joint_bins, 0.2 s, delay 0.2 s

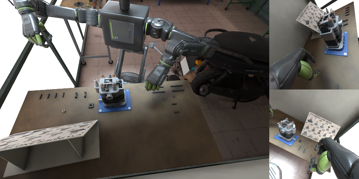R joints 116 72 -76 107 110 -84 27, 407 -268 1095, -9 24 -97, 94 35 0, 15, tips 17 26 107, 17 68 108, 7 43 74, -10 40 66, -21 39 59. L joints 82 74 -62 123 85 -73 23, 427 257 955, 2 -1 -100, -89 45 -2, 14, tips 15 -26 124, 15 -67 125, 7 -44 74, -10 -41 66, -21 -39 60. Torso joints 299. Base. Camera 822 246 1498, -54 -10 -83, -24 97 3

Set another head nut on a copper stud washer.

128 128 128 128 128 128 128 42 128 128 128 128 128 128 128 128 128 128 128 128 128 128 128 113 155 120 134 121 153 126 38 128 128 128 128 128 128 128 128 128 128 128 128 128 128 128 128 128 128 128
